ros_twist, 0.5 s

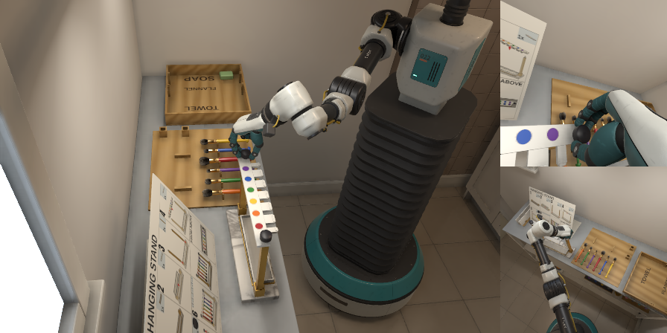R 664 -257 259, -1 1 -100, 24 -97 -1, 20, tips 15 29 124, 24 63 125, 6 65 125, -10 40 59, -21 40 54. Base. Camera 1378 243 1016, -61 -41 -68, -60 80 6

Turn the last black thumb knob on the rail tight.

twist: {linear: {x: 0.000, y: 0.000, z: 0.000}, angular: {x: 0.00, y: 0.00, z: -0.27}}
gripper: {position: 0.007}
thumb: {thumb_x: -0.003, thumb_y: -0.029, thumb_z: 0.007}
index: {index_x: 0.002, index_y: 0.015, index_z: 0.004}
middle: {middle_x: 0.001, middle_y: 0.017, middle_z: 0.005}
ring: {ring_x: 0.000, ring_y: -0.001, ring_z: 0.000}
little: {little_x: -0.001, little_y: -0.001, little_z: 0.000}
cmd_vel: {linear: {x: 0.000, y: 0.000}, angular: {z: 0.000}}
